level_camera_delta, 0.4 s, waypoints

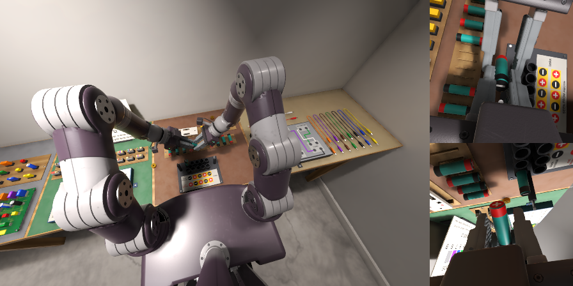R -89 606 361, -69 71 -16, 23 -1 -97, 30. L -120 587 355, 69 71 15, 23 -1 -97, 17. Base. Camera 738, 0 85 52, 100 0 0

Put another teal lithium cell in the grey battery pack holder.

R521487510507493499500 L502501489498500512496 B500500500
